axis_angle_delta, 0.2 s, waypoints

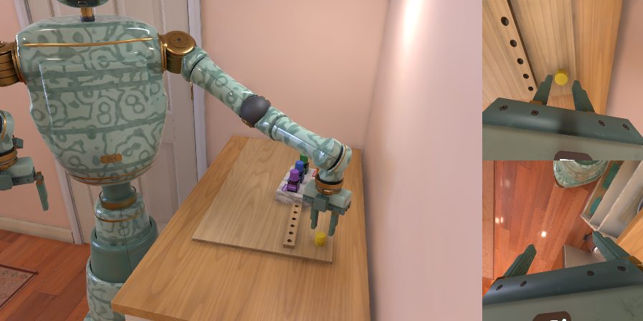R 345 -224 1028, 0 0 -100, 0 100 0, 110. L 540 495 926, -1 0 -100, 83 56 -1, 39. Base. Camera 1207 11 1526, -83 32 -45, 35 94 0

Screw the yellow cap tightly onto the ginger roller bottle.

right position: 0.0 0.0 0.0
left position: -0.1 -0.1 -1.9; rotation: -0.15 -0.11 -0.98 0.1
base: 0.0 0.0 0.0
